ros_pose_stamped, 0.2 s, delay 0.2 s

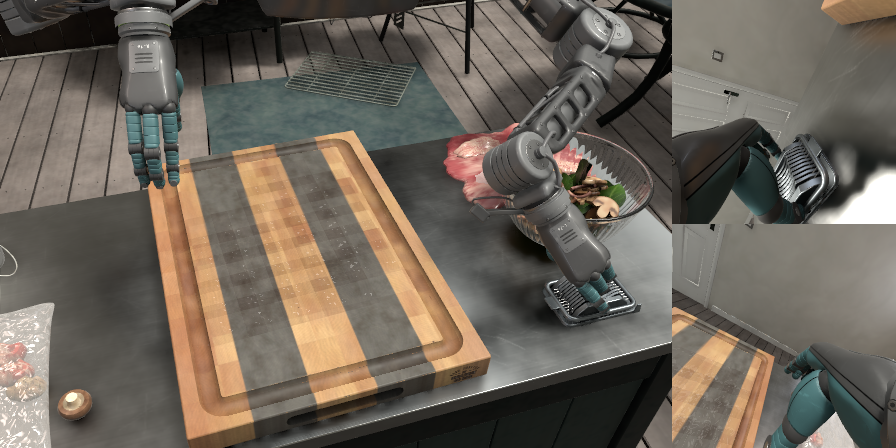R 573 -276 257, 0 0 -100, 100 0 0, 96, tips 15 -12 123, 21 106 124, 4 106 125, -13 107 122. L 663 297 30, -9 55 -83, -99 -17 0, 39, tips 15 -10 124, 16 -84 126, 6 -44 68, -10 -40 60. Base. Camera 1264 -145 723, -75 8 -66, 11 99 0
right_pose: {position: {x: 0.5732, y: -0.2760, z: 0.2570}, orientation: {x: 0.707, y: 0.707, z: 0.000, w: 0.000}}
right_gripper: {position: 0.0960}
right_thumb: {thumb_x: 0.0149, thumb_y: -0.0120, thumb_z: 0.1231}
right_index: {index_x: 0.0211, index_y: 0.1056, index_z: 0.1242}
right_middle: {middle_x: 0.0039, middle_y: 0.1063, middle_z: 0.1253}
right_ring: {ring_x: -0.0126, ring_y: 0.1067, ring_z: 0.1216}
left_pose: {position: {x: 0.6633, y: 0.2972, z: 0.0301}, orientation: {x: -0.731, y: 0.617, z: 0.221, w: 0.189}}
left_gripper: {position: 0.0392}
left_thumb: {thumb_x: 0.0154, thumb_y: -0.0097, thumb_z: 0.1245}
left_index: {index_x: 0.0155, index_y: -0.0841, index_z: 0.1255}
left_middle: {middle_x: 0.0062, middle_y: -0.0437, middle_z: 0.0684}
left_ring: {ring_x: -0.0098, ring_y: -0.0404, ring_z: 0.0603}
base: {forward: 0.0000, left: 0.0000, turn_left: 0.000}

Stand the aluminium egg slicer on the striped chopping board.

left_pose: {position: {x: 0.6699, y: 0.2934, z: 0.0431}, orientation: {x: -0.729, y: 0.620, z: 0.220, w: 0.190}}
left_gripper: {position: 0.0243}
left_thumb: {thumb_x: 0.0170, thumb_y: -0.0315, thumb_z: 0.1216}
left_index: {index_x: 0.0170, index_y: -0.0627, index_z: 0.1227}
left_middle: {middle_x: 0.0062, middle_y: -0.0437, middle_z: 0.0645}
left_ring: {ring_x: -0.0098, ring_y: -0.0414, ring_z: 0.0564}
